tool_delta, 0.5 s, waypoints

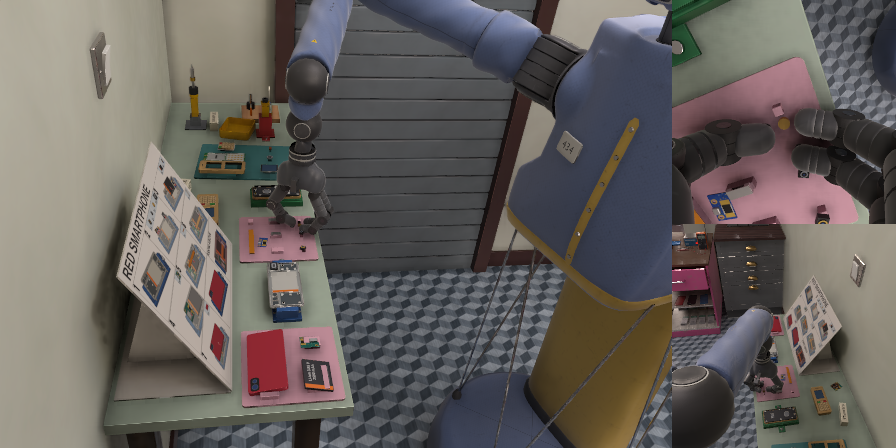R -36 791 1140, -1 100 -1, 96 1 -29, 13, tips 0 -18 159, 15 17 160, -15 17 160. Camera 800, 4 56 83, 100 -7 0

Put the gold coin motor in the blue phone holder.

R500500500501500500489t500506500i500495500m500495500
